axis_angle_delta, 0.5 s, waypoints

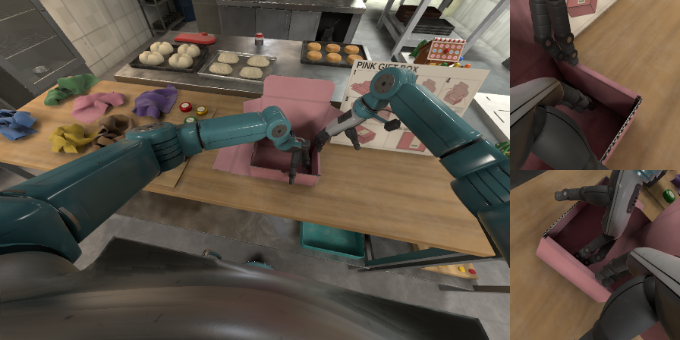R 549 -186 106, -1 -32 -95, 5 95 -32, 96, tips 15 -12 123, 21 105 124, 5 105 125. L 462 -75 48, -46 -23 -86, -83 45 32, 96, tips 15 11 123, 22 -104 125, 2 -116 124. Base. Camera 121 14 542, 54 11 -83, 19 -98 0

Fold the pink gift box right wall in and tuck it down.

right position: 0.0 -0.1 -2.3; rotation: -0.93 0.36 -0.13 1.8; thumb: 0.1 0.0 0.0; index: 0.0 0.0 0.0; middle: -0.4 1.8 -0.3
left position: 0.2 0.3 0.3; rotation: 0.39 0.92 -0.06 0.5; gripper: 9.6; thumb: 0.0 0.1 0.0; index: 0.0 -0.2 0.0; middle: 0.2 1.0 0.1
base: 0.0 0.0 0.0
